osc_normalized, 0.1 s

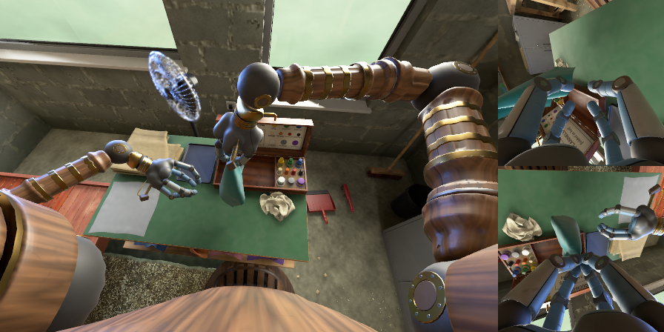R 452 91 1208, 8 29 -95, 77 59 24, 0, tips 0 -9 179, 10 0 181, 1 8 179, -12 4 179. L 430 259 1000, -11 -76 -64, -64 55 -54, 44, tips 0 32 179, 32 0 179, 0 -32 179, -32 0 179. Camera 103 6 1709, 53 4 -85, 7 -100 0

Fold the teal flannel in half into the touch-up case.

[0.001, -0.002, -0.001, -0.015, -0.031, 0.107, 1.00, 0.000, 0.000, 0.000, 0.000, 0.000, 0.000, 0.000, 0.000, 0.000, 0.000, 0.000, 0.000, 0.000, 0.000, 0.000, 0.000, 0.000, 0.000, 0.54, 0.000, 0.000, 0.000, 0.000, 0.000, 0.000, 0.000, 0.000, 0.000, 0.000, 0.000, 0.000]
